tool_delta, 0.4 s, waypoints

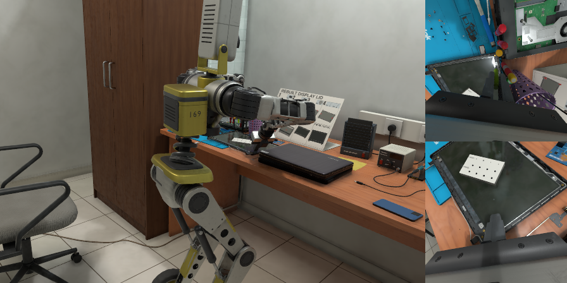R 241 548 1727, -20 77 61, 95 1 30, 0. L 168 451 2036, 8 100 4, 94 -9 34, 10. Base. Camera 1320, 1 29 96, 100 -4 0

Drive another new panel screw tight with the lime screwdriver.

R498500502500499500500 L499499500500500388490
